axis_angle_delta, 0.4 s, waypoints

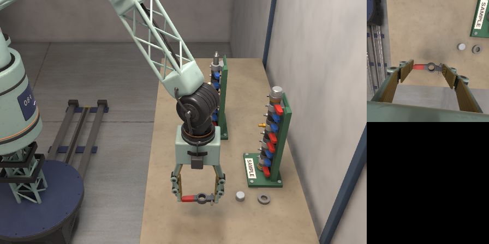R 808 -452 111, 2 -2 -100, 100 -7 2, 100. Base. Camera 776 -1170 977, -1 78 -63, 100 1 -1

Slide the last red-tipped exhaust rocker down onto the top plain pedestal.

position: 1.5 9.0 9.1; rotation: 0.02 0.04 1.00 29.4; gripper: 9.2
base: 0.0 0.0 0.0
